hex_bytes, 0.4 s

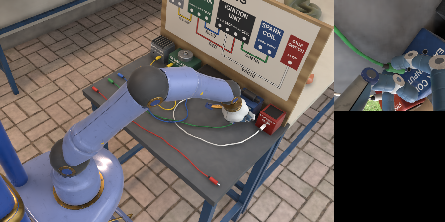R 314 886 796, 37 87 34, 62 -50 60, 20, tips 0 29 103, 13 5 133, -12 4 133. Base. Camera 910, 4 73 68, 100 -5 0

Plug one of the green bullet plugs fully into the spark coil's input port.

80385382E800800800F64800800800800800800800800800800800800
